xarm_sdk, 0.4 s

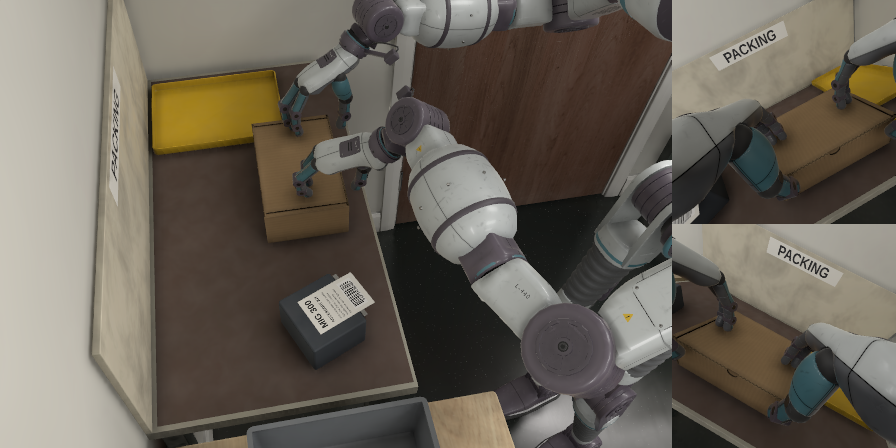R 446 -554 903, 14 15 -98, 98 -17 11, 76, tips 21 10 153, 30 103 155, 6 110 155. L 490 -389 906, 5 -20 -98, -94 34 -11, 73, tips 21 -12 153, 30 -104 155, 6 -107 155. Base. Camera 835 374 1888, -25 -55 -80, -91 42 0
right.set_servo_cartesian([446.1, -553.5, 903.4, 173.5, -9.8, 81.3])
right.set_gripper_position(542)
right.move_thumb(21.4, 10.3, 153.3)
right.move_index(30.2, 103.1, 154.5)
right.move_middle(6.0, 110.0, 154.6)
left.set_servo_cartesian([490.3, -389.0, 905.7, -173.5, -9.7, -110.8])
left.set_gripper_position(524)
left.move_thumb(21.1, -12.0, 153.3)
left.move_index(30.1, -104.5, 154.9)
left.move_middle(5.6, -106.9, 154.7)
base.move(0.0, 0.0, 0.0)

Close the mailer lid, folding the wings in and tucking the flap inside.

right.set_servo_cartesian([445.2, -553.0, 892.6, 174.8, -10.0, 81.1])
right.set_gripper_position(663)
right.move_thumb(21.4, 3.5, 153.3)
right.move_index(30.2, 113.5, 154.5)
right.move_middle(6.0, 118.8, 154.3)
left.set_servo_cartesian([489.7, -388.6, 895.7, -174.8, -9.8, -110.6])
left.set_gripper_position(648)
left.move_thumb(21.1, -2.4, 153.3)
left.move_index(30.1, -112.9, 154.9)
left.move_middle(5.7, -115.3, 154.4)
